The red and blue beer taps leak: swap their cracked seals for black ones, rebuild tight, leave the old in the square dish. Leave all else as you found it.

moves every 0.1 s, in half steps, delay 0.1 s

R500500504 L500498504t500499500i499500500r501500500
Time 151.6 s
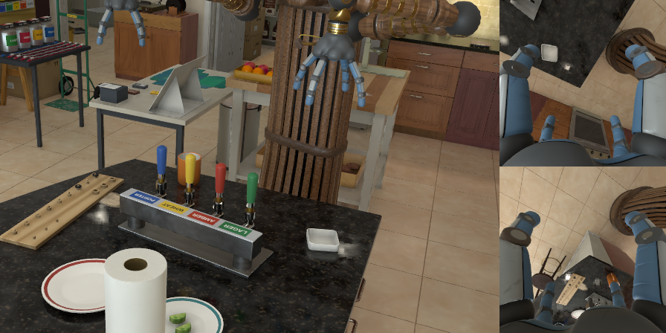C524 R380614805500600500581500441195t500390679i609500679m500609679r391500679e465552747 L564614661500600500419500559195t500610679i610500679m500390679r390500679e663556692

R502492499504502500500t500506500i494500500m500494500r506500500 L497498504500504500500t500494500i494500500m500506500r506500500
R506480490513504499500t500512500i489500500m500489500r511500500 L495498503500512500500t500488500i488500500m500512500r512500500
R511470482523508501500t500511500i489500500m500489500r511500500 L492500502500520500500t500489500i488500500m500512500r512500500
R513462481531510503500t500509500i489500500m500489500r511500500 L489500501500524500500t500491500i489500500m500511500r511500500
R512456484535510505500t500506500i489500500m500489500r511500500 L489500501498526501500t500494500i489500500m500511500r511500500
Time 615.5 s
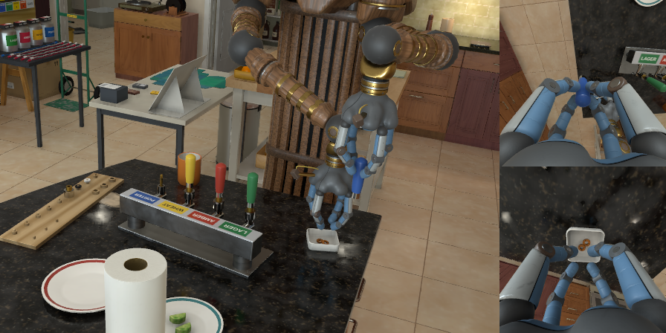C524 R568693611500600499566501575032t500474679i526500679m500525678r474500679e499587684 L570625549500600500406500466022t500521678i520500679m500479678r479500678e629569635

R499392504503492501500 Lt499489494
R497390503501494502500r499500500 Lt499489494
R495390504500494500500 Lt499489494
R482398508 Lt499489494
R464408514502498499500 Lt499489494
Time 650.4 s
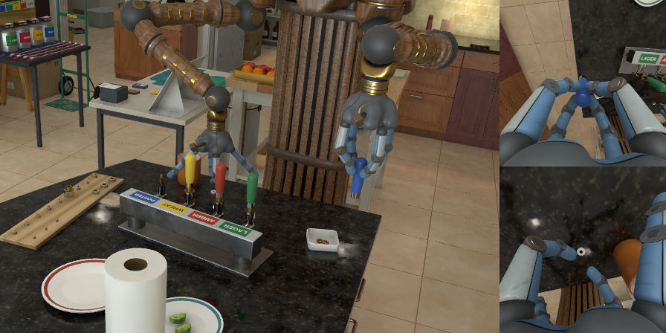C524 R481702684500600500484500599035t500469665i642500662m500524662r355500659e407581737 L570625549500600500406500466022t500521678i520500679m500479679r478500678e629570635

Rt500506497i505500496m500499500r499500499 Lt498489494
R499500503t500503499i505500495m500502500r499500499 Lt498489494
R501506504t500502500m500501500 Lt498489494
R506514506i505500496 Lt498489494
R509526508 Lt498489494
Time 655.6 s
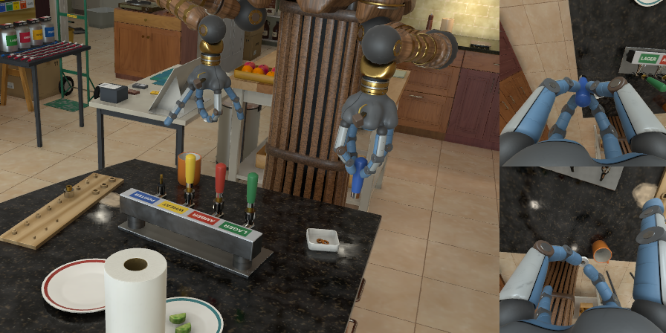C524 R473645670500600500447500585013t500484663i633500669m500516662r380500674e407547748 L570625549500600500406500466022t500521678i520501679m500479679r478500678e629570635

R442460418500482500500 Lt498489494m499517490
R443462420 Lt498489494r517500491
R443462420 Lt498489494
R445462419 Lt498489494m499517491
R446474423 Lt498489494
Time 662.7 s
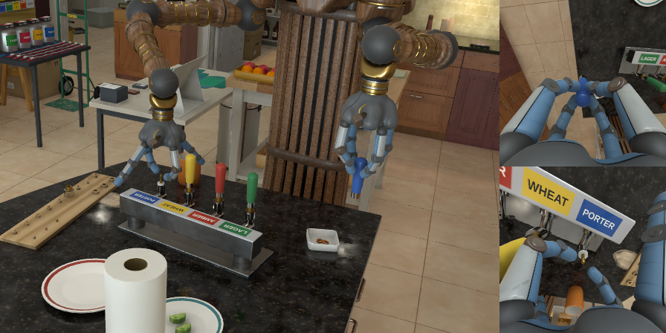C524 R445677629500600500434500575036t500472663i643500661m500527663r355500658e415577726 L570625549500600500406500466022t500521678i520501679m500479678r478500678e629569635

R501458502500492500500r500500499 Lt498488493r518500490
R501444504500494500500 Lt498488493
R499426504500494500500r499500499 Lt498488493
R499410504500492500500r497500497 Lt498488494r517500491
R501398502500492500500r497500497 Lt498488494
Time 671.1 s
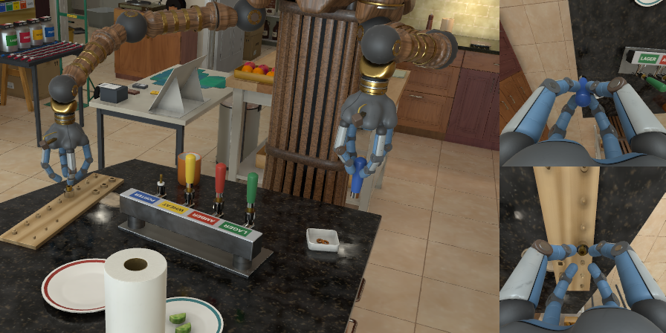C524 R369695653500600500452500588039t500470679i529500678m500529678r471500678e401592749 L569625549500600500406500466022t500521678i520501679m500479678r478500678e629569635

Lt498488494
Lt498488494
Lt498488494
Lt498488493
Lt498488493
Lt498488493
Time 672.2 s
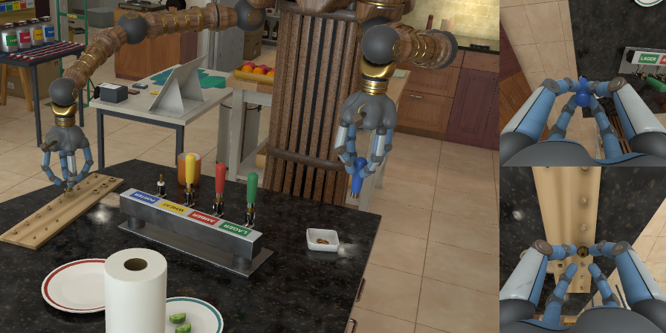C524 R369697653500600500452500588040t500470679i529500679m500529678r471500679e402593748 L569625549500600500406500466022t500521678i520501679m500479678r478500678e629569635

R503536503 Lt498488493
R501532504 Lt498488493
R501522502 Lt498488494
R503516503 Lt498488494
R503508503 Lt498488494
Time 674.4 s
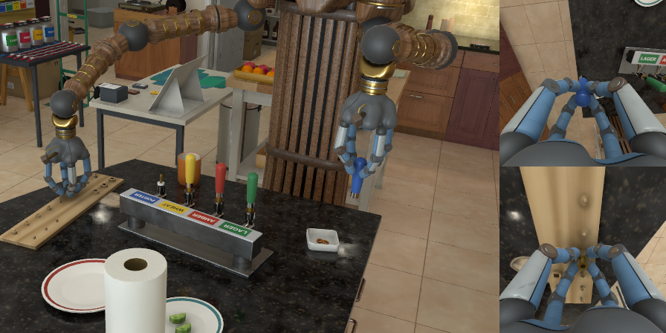C524 R369706653500600500452500588025t500479678i523500678m500523678r478500678e403599746 L569625549500600500406500466022t500521678i520501679m500479678r478500678e629569635

R503470501500504500500 Lt498488494
R510460499500504500500 Lt498488493i485500491
R525450494 Lt498488493
R543442490500498500500 Lt498488494
R562438482500492500500 Lt498489494
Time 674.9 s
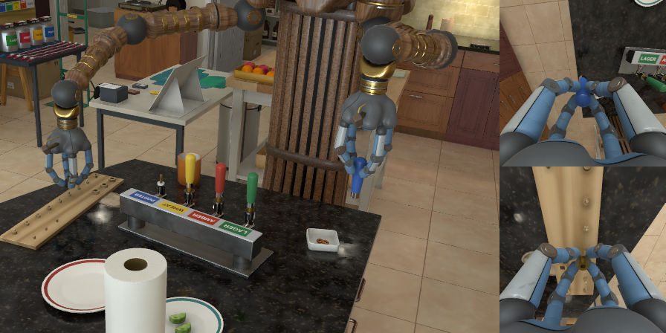C524 R371697652500600500454500589025t500479678i522500678m500523678r478500678e401593749 L569625549500600500406500466022t500521678i520500678m500479678r478500678e629569635

R575440478500488500500 Lt498489494i485501492
R582442476502488499500 Lt498488494
R586444474501486497500 Lt498488494
R586448474499486498500t500510495r516501491 Lt498488493
R584448475500486500500 Lt498488493
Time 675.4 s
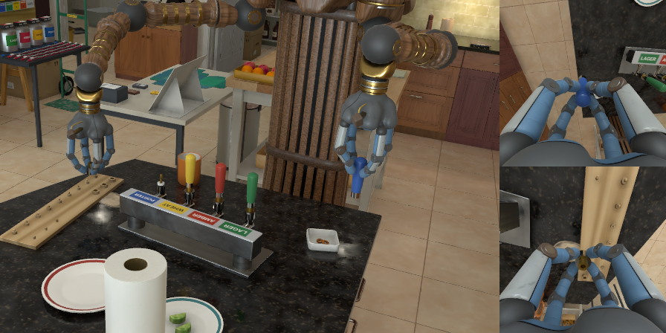C524 R391681646500600500445500584025t500479678i522500678m500523678r478500678e401581747 L570625549500600500406500466022t500521678i520501678m500479678r478500678e629569635

R585446477502486499500 Lt498488493
R586446474499486498500 Lt498489494
R586448474499486498500 Lt498489494
R585446477501486497500 Lt498488494
R584446475502486499500 Lt498488494
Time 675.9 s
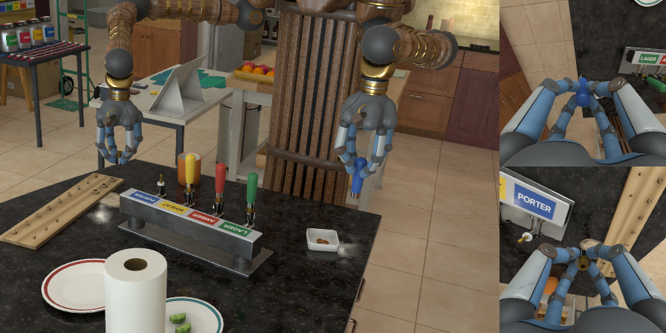C524 R415667639499600500434500576025t500478678i522500678m500523678r478500678e405572741 L570625549500600500406500466022t500521678i520501678m500479678r478500678e629569635

R582450476500488500500 Lt498488493
R585452477499488498500 Lt498488493
R577462477499488498500 Lt498488493
R563476482500490500500 Lt498489494
R549498488500494500500 Lt498489494
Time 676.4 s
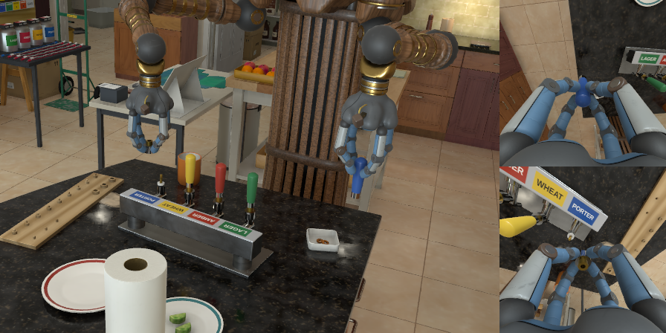C524 R437654631500600500426500567025t500478678i522500678m500523678r478500678e411565732 L570625549500600500406500466022t500521678i520501678m500479678r478500678e629569635

R532518494 Lt498488494
R513532500499502498500 Lt498488494
R503538501499506498500 Lt498488494m499516492
R499530503 Lt498488493
R499514504 Lt498488493
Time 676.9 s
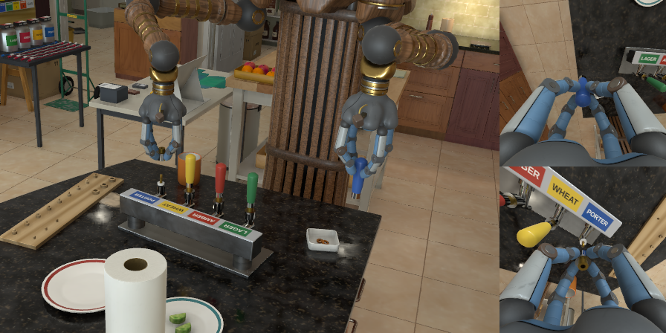C524 R445660629500600500425500566025t500478678i522500678m500523678r478500678e414568728 L570625549500600500406500466022t500521678i520501678m500479678r478500678e629569635

R499504504 Lt498488493
R501502504 Lt498488494
Ri483499490r516502492 Lt498489494
Lt498489494
Lt498488493
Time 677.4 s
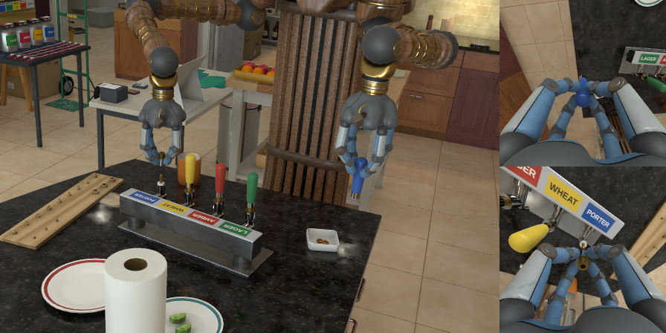C524 R445662629500600500426500567025t500478678i522500678m500523678r478500678e414570727 L570625549500600500406500466022t500521678i520500678m500479679r478500678e629569635

Lt498488493m499516491
Lt498488493
Lt498489494
Lt498489494
Lt498488494
Lt498488494
Lt498488494
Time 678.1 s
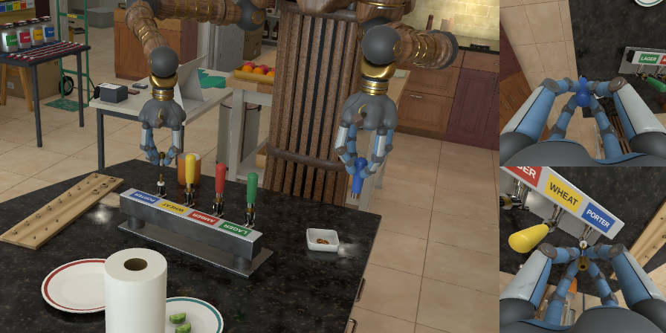C524 R445662629500600500426500567025t500478678i522500678m500523678r478500678e414570728 L570625549500600500406500466022t500521678i520500678m500479678r478500678e629569635

Lt498488494
Lt498488494
R499498504 Lt498488494
R497498505 Lt498488493
Ri484501491m499484491 Lt498488493
Lt498488493
Lt498489494
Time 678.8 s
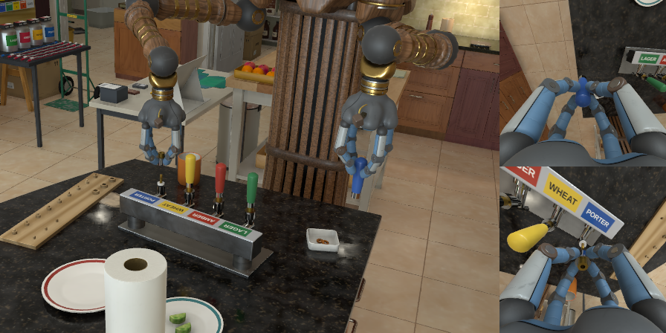C524 R445662629500600500426500567025t500478678i522500678m500523678r478500678e414570728 L570625549500600500406500466022t500521678i520500678m500479678r478500678e629569635

Lt498489494
R499502503 Lt498488494
R499510503 Lt498488494
R499520503 Lt498488494
R499530503 Lt498488494
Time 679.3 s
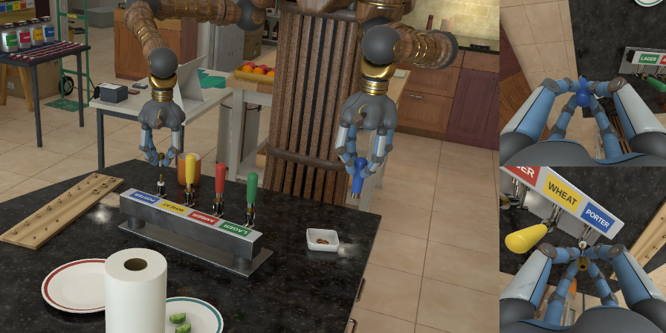C524 R445664629500600500426500567025t500478678i522500678m500523678r478500678e414570728 L570625549500600500406500466022t500521678i520500678m500479678r478500678e629569635

R499538503 Lt498488493
R499536503 Lt498488493
R501530504 Lt498488493
R501522504 Lt498489494
R499516504 Lt498489494
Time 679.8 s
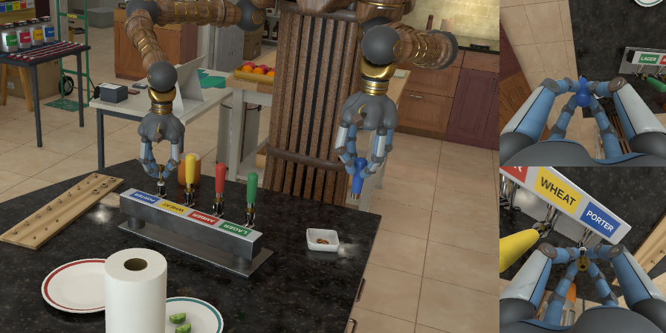C524 R445673629500600500426500567025t500478678i522500678m500523678r478500678e414576726 L570625549500600500406500466022t500521678i520500678m500479678r478500678e629569635

R499510504 Lt498488494
R499508504 Lt498488494i486501493
Lt498488494
Lt498488493r518500490
Lt498488493
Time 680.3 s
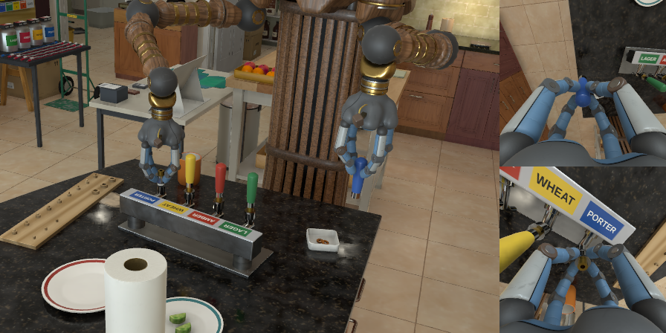C524 R445677629500600500426500567025t500478678i522500678m500523678r478500678e414577726 L570625549500600500406500466022t500521678i520500679m500479678r478500678e629569635

Ri484500492m500484492r517501491 Lt498488493
R501498502500490500500 Lt498488493m500516491
R501500502500454500500 Lt498488494
R499502504500422500500 Lt498488494
R499502504500410500500 Lt498488493
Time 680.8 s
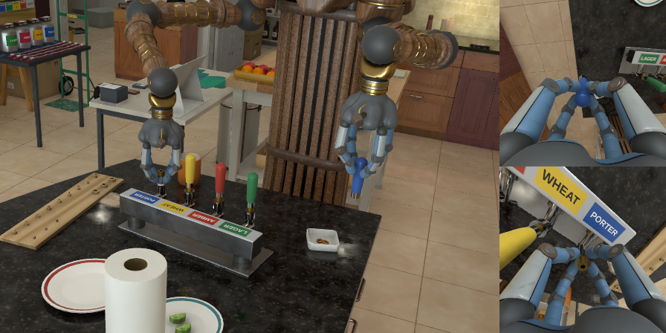C524 R445677629500600500416500554025t500478678i522500678m500523678r478500678e415578726 L570625549500600500406500466022t500521678i520501679m500479678r479500678e629569635

R499500503500408500500 Lt498488493i485500492
R499500503500408500500 Lt498488493
R501502504500408500500 Lt498488494
R501502504500408500500 Lt498489494
R501502504500408500500 Lt498489494
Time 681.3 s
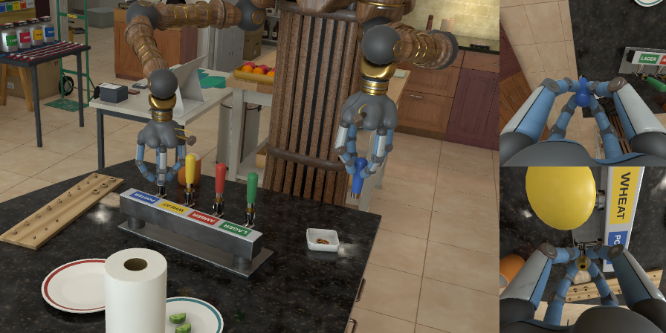C524 R445678629500600500405500470025t500478678i522500678m500523678r478500678e414580726 L570625549500600500406500466022t500521678i520500679m500479678r479500678e629569635

R499502503500408500500 Lt498488493
R499502503500408500500 Lt498488494
R499502504500408500500 Lt498488494
R499504504500408500500 Lt498488494
R499506503500406500500 Lt498488493m499516491
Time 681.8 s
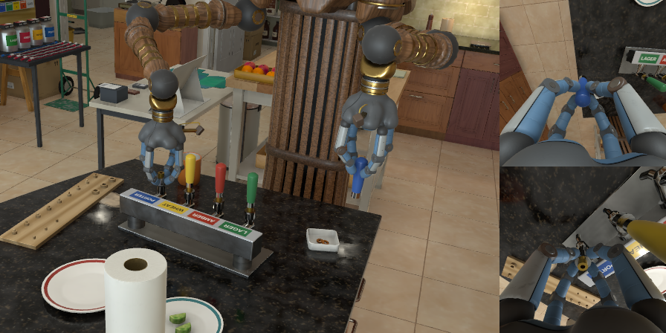C524 R445678629500600500463500407025t500479678i522500678m500523678r478500678e414581727 L570625549500600500406500466022t500521678i520500679m500479678r479500678e629569635

R499506503502424499500 Lt498488493
R499500503500464500500 Lt498488493
R501496504 Lt498489494r517500491
R501498504500500500500 Lt498489494
R501498504 Lt498489494
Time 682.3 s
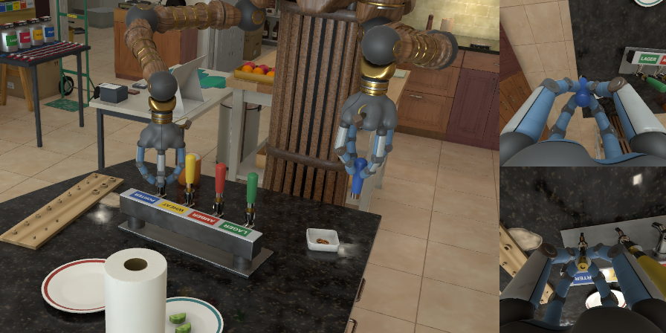C524 R445679629500600500514500401025t500478678i522500678m500523678r478500678e414582727 L570625549500600500406500466022t500521678i520500679m500479678r479500678e629569635

Lt498489493
R499500503 Lt498489493
R499502503 Lt498488494
R499506504 Lt498489494
R499506504 Lt498489494
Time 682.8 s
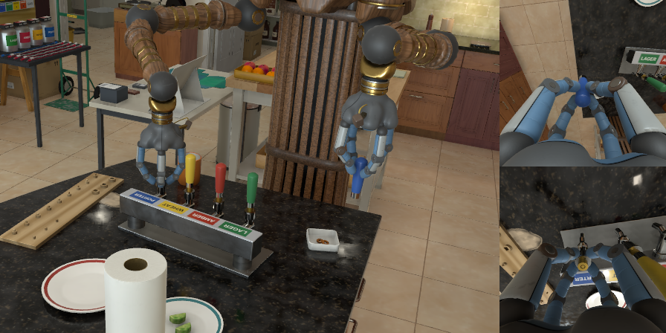C524 R445680629500600500514500401025t500478678i522500678m500523678r478500678e414583727 L570625549500600500406500466022t500521677i520500678m500479678r479500678e629569635

R499506503498508501500 Lt498488494
R499502503498530501500 Lt498488494
R499502503500554500500 Lt498488494
R499502503500576500500 Lt498489494
R499502503500590500500 Lt498489494
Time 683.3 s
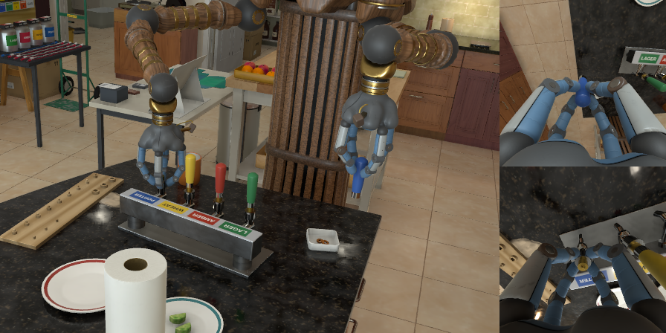C524 R445681629500600500492500400025t500478678i522500678m501523678r478500678e414583727 L570625549500600500406500466022t500521678i520500679m500479678r479500678e629569635

R499502503500594500500 Lt498488494
R499502503500594500500 Lt498488494
R497502503500594500500 Lt498488494
R497502503498594501500 Lt498489493i485501492
R497502503498594501500 Lt498489493
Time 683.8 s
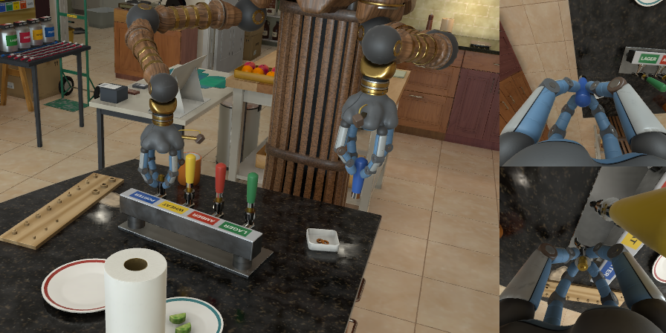C524 R445681629500600500419500442025t500478678i522499678m501523678r478500678e415582726 L570625549500600500406500466022t500521678i520500679m500479678r479500678e629570635

R497502503500594500500i483502491m498485492r516500491 Lt498489494m499516492
R497502503500594500500 Lt498488494
R497502503500594500500 Lt498488494
R497502503500592500500 Lt498488494
R497502505500592500500 Lt498489494
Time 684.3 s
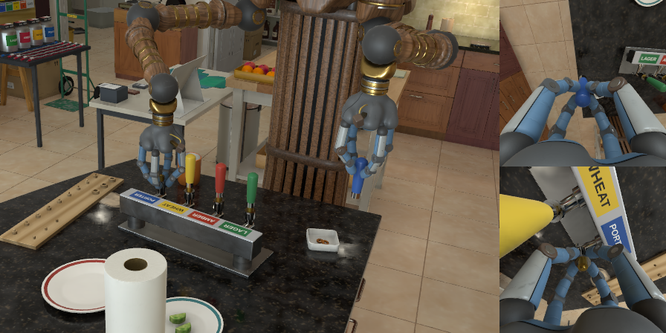C524 R445681629500600500404500527025t500478678i522500678m500523678r478500678e415581726 L570625549500600500406500466022t500521678i520500679m500479678r479500678e629570635

R497502505500594500500 Lt498489494r518500490
R497502505500594500500 Lt498489494
R497502505498594501500 Lt498489494
R497502505498594501500 Lt498489494
R497500505500594500500e507510489 Lt498489494r517500491
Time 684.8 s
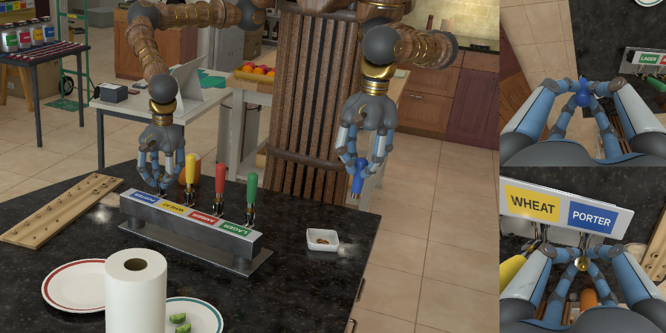C524 R445681629500600500460500592025t500478678i522500678m500523678r478500678e415579726 L570625549500600500406500466022t500521678i520500679m500479678r479500678e629569635

R499502504500594500500 Lt498489494
R499502504500594500500 Lt498489494
R499500504500592500500 Lt498489494r518500490
R499502504500592500500i484500492m500485493 Lt498489494
R499502504500592500500 Lt498489494
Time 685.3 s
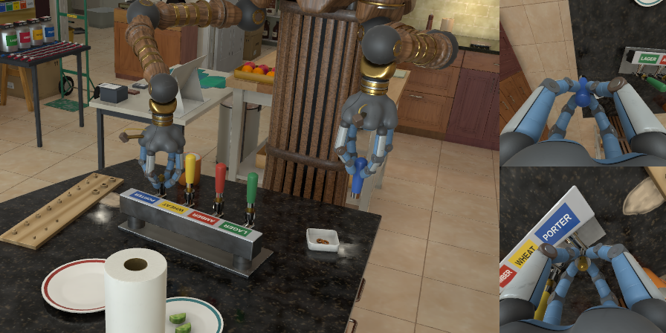C524 R445681629500600500546500589025t500478678i522500678m500523678r477500678e415578725 L570625549500600500406500466022t500521678i520500679m500479678r479500678e629569635

R499500504500592500500 Lt498489494
R499500504500594500500 Lt498489494i485500492r517500491
R499500504500594500500 Lt498489494
R499498503500592500500 Lt498489494
R499496503500592500500e513484487 Lt498489494r518500490
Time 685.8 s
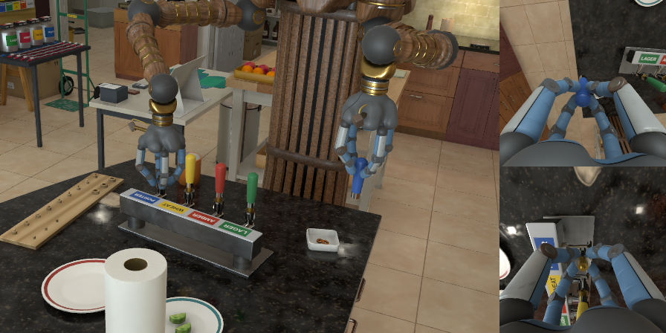C524 R445681629500600500598500519025t500478678i522500678m500523678r478500678e416576725 L570625549500600500406500466022t500521678i520500679m500479678r479500678e629569635

R499494503498592501500 Lt498489494
R499494503498592501500e513480487 Lt498489494
R499492503500592500500e521468481 Lt498489494r517500491
R499492503500568500500e521472481 Lt498489494
R499492503498530501500e511492488 Lt498489494
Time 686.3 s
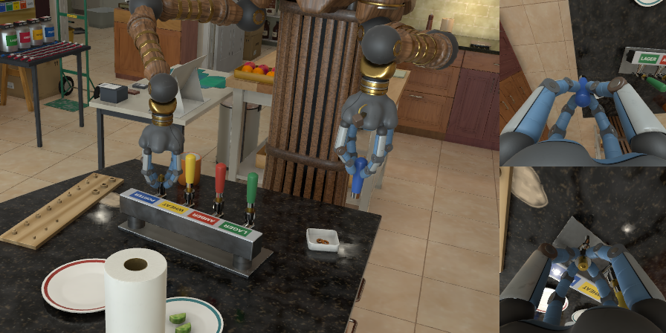C524 R445681629500600500577500436025t500479678i522500678m500523678r478500678e418569723 L570625549500600500406500466022t500521678i520500679m500479678r479500678e629569635

Lt498489494r518500490
R499492503500500500500 Lt498489494
Lt498489494
Ri484501492m499485492r516500492 Lt498489494m499517491r517500491
R499492503498498501500t500505498i492500497m500492497r508500497 Lt498489494
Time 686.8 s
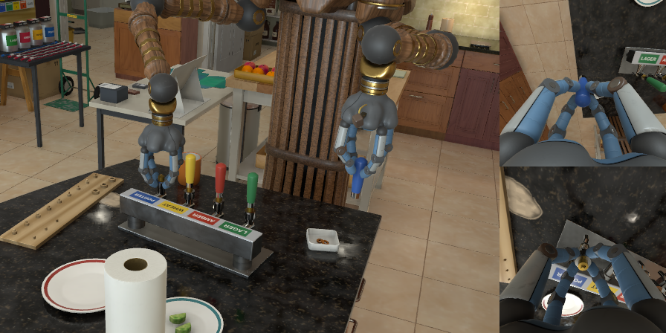C524 R445681629500600500568500427025t500478678i522500678m500523678r478500678e419567722 L570625549500600500406500466022t500521678i520500679m500479678r479500678e629569635

R499492503498494501500t500499500i499500500m500500501r499500500 Lt498489494
R499494503500490500500i501500500m500501500 Lt498489494
R499496503500488500500t500499499i501500499m500501499r498500499 Lt498489494i485501492r518500490
R501498504500478500500t500498500i501500499m500502499 Lt498489494
R501498504500460500500t500497500i502500499m500503499r497500500 Lt498489494
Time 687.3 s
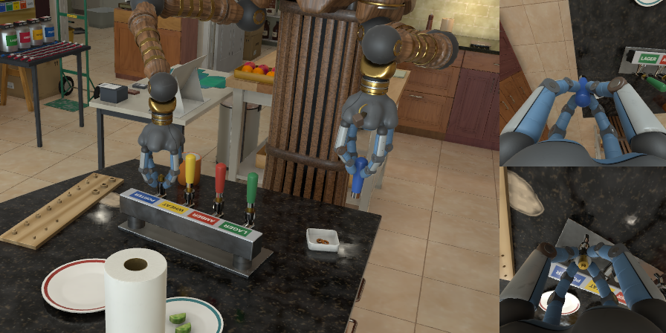C524 R445680629500600500573500431029t500476679i525500679m501525679r476500678e419567722 L570625549500600500406500466022t500521678i520500679m500479678r479500678e629569635

R499500504500438500500t500497500i502499499e492542502 Lt498489494r517500491
R499500504500420500500t500499500m500501500e482578510 Lt498489494
R499500504500410500500t500499500i501500500r498500500 Lt498489494
R497500505500408500500t500499500i501500501m500501501 Lt498489494r518500490
R501502504500406500500i501500501 Lt498489494
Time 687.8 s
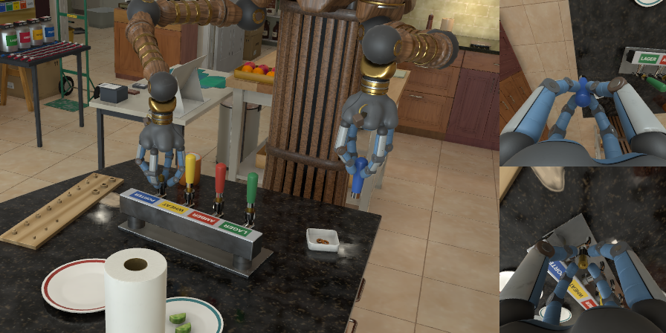C524 R445680629500600500599500487035t500473678i527500678m500528678r473500678e415576725 L570625549500600500406500466022t500521678i520500679m500479678r479500678e629569635

R503500501500406500500t500499500 Lt498489494
R503498501500406500500 Lt498489494r517500491
R501498502500406500500 Lt498489494
R499498504498406501500r499500501 Lt498489494
R499498504498406501500 Lt498489494r518500490
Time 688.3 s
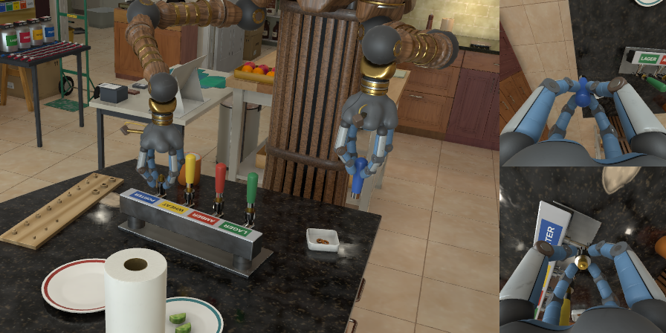C524 R445681629500600500571500570037t500472678i528500679m500529679r472500678e415578725 L570625549500600500406500466022t500521678i520500679m500479678r479500678e629569635

R499498504500408500500t500499500e503520495 Lt498489494
R499500503500408500500 Lt498489494
R499500503500406500500 Lt498489494
R499498503500406500500 Lt498489494r517500491
R501498504500406500500 Lt498489494
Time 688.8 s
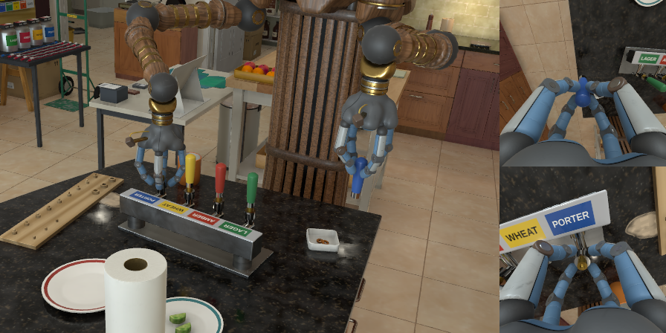C524 R445681629500600500490500599038t500471678i528500679m500529679r471500679e415580726 L570625549500600500406500466022t500521678i520500679m500479678r479500678e629569635

R501498504500406500500 Lt498489494
R499500504500406500500 Lt498489494r518500490
R499500504500406500500 Lt498489494
R499498503500408500500 Lt498489494
R499498503500408500500 Lt498489494
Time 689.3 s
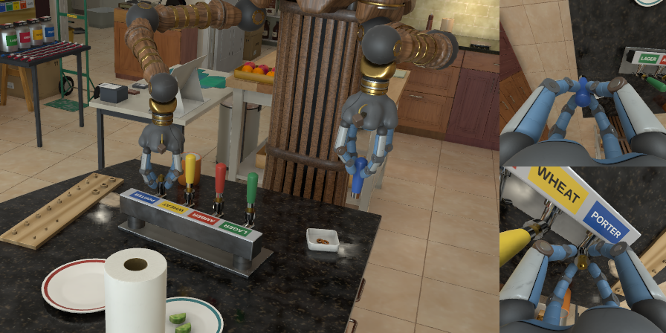C524 R445681629500600500415500553038t500471678i528500679m500529679r471500679e414582726 L570625549500600500406500466022t500521678i520500679m500479678r479500678e629569635

R501498502500406500500 Lt498489494
R501498502500406500500 Lt498489494
R501498502500406500500 Lt498489494
R499500503500406500500 Lt498489494
R499500503500406500500 Lt498489494
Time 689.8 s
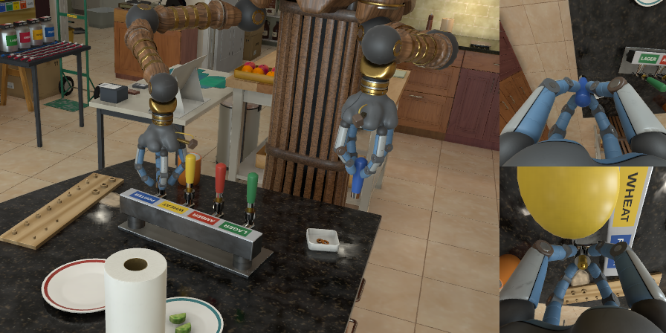C524 R445681629500600500406500467038t500471678i528500679m500529679r471500679e414582727 L570625549500600500406500466022t500521678i520500679m500479678r479500678e629569635

R499498504502406499500 Lt498489494
R501498504502406499500 Lt498489494
R501498502500408500500 Lt498489494
R499500503500408500500 Lt498489494
R499500504500408500500 Lt498489494
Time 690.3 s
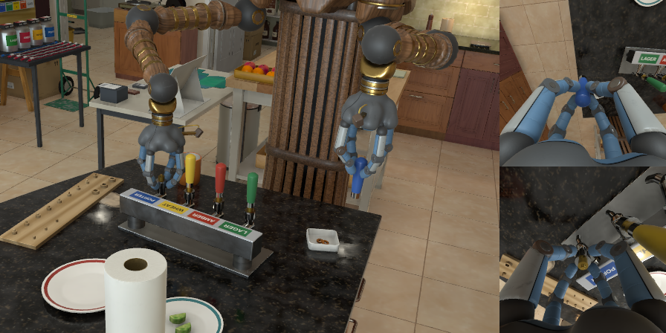C524 R445681629500600500468500405038t500471678i528500679m500529679r471500679e414583727 L570625549500600500406500466022t500521678i520500679m500479678r479500678e629569635

R501498504500434500500 Lt498489494
R501498504500472500500 Lt498489494
Lt498489494
Lt498489494
Ri499500500m500499500r502500500 Lt498489494
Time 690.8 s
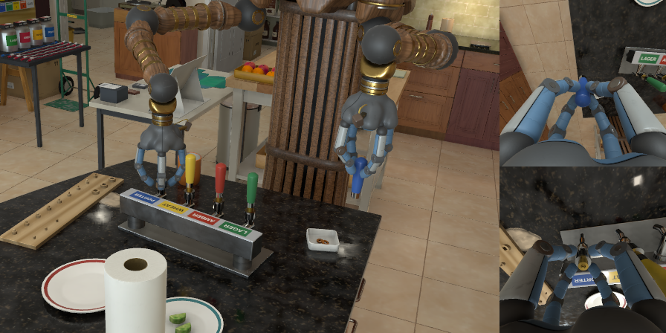C524 R445681629500600500515500401038t500471678i528500679m500529679r471500679e414584727 L570625549500600500406500466022t500521678i520500679m500479678r479500678e629569635

R499498503500504500500t500504500i495500500m500495500r506500500 Lt498489494
R499498503500506500500 Lt498489494
R499498503500510500500t500504501i495500500m500495500r506500500 Lt498489494
R499498504500512500500t500504501i498500500m500494500r506500500 Lt498489494
R499498504498524501500t500505500i500500499m500499499r506500499 Lt498489494
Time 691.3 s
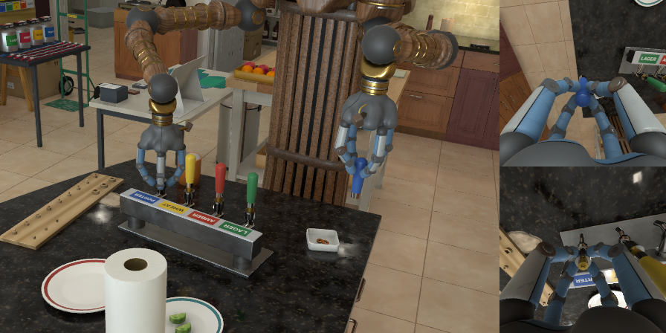C524 R445681629500600500509500400030t500475679i525499679m501524679r477500680e414584727 L570625549500600500406500466022t500521678i520500679m500479678r479500678e629569635

R499500503498542501500t500506499r501500499 Lt498489494
R501500502500564500500t500504497i492501497m499492496r507500496 Lt498489494
R501498502500582500500t500508495i485501493m498485493r513499493 Lt498489494
R501498502500590500500t500512493i479501490m498479490r520499489 Lt498489494
R499498503498594501500i481501490m499480490 Lt498489494
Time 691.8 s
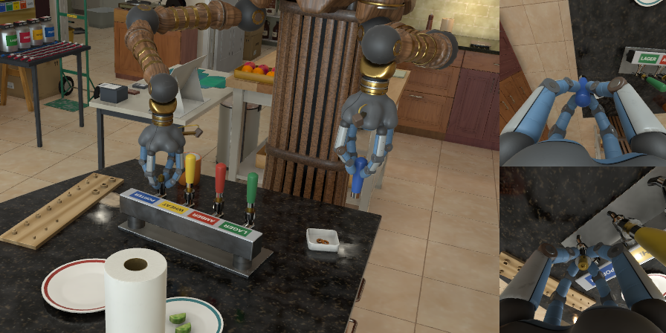C524 R445681629500600500455500411026t500478679i523499679m501523679r478500679e414583726 L570625549500600500406500466022t500521678i520500679m500479678r479500678e629569635

R499498503498594501500 Lt498489494
R499498503498594501500i482501491m500482491 Lt498489494
R499498503500594500500 Lt498489494
R499498503499594498500e506512492 Lt498489494
R499498503498594501500 Lt498489494
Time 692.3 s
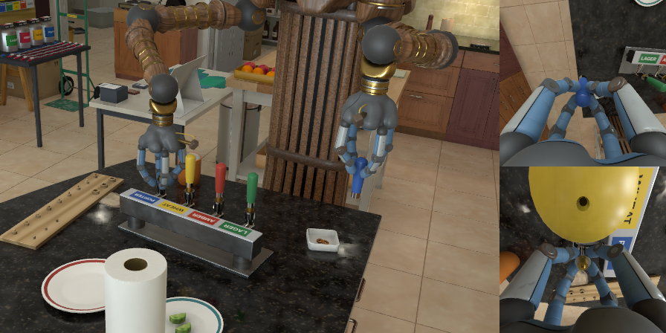C524 R445681629500600501402500480025t500478679i523499679m500522679r478500679e415582726 L570625549500600500406500466022t500521678i520500679m500479678r479500678e629569635

R499498503498594501500 Lt498489494
R499498503498594501500 Lt498489494
R499498503498594501500 Lt498489494
R499498503500594500500 Lt498489494i485500492
R497498503500594500500 Lt498489495r517500491
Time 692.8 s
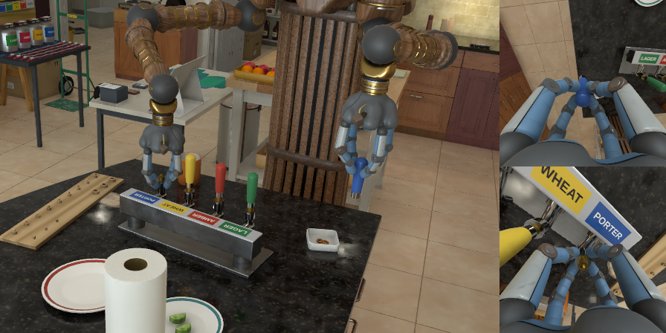C524 R445681629500600500424500565025t500478679i523499679m500522679r478500679e414582726 L570625549500600500406500466022t500521678i520500679m500479678r479500678e629570635

R497498503498594501500 Lt498489495
R497498503498594501500 Lt498489494
R497498503500594500500 Lt498489494r518500490
R497498503500594500500 Lt498489494
R497498503500594500500r520501490 Lt498489494
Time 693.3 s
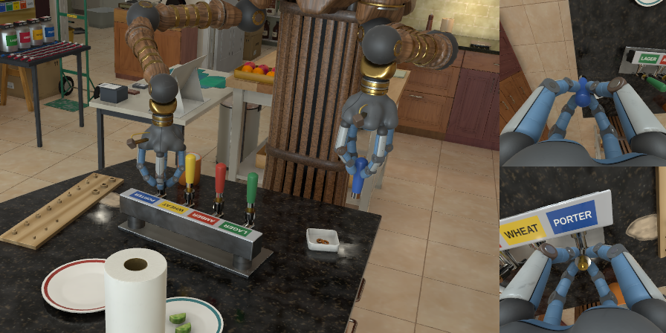C524 R445681629500600500504500600025t500478679i523499679m500522679r478500679e415580726 L570625549500600500406500466022t500521678i520500679m500479678r479500678e629570635

R497498503498594501500e504506492 Lt498489494
R497498503499594503500 Lt498489494i485501492r517500491
R497498505500594500500 Lt498489494
R497498505500594500500 Lt498489494
R497498505500594500500 Lt498489494r518500490
